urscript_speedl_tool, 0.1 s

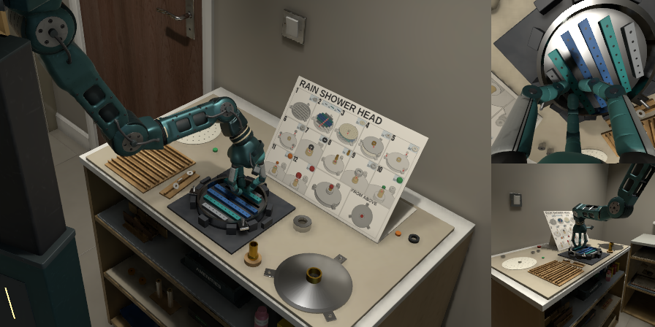R 31 1106 1332, -2 100 -3, -97 -1 24, 16, tips 0 -15 152, 16 9 153, -13 8 152. Base. Camera 1171, 2 61 79, 100 -3 0

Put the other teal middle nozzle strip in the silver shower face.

speedl(in_tool([0.000, -0.002, 0.021, -0.04, 0.08, 0.00]), a=5)
rq_move(253)
set_thumb([0.000, 0.000, 0.000])
set_index([0.000, 0.000, 0.000])
set_middle([0.000, 0.000, 0.000])
set_base([0.000, 0.000, 0.00])
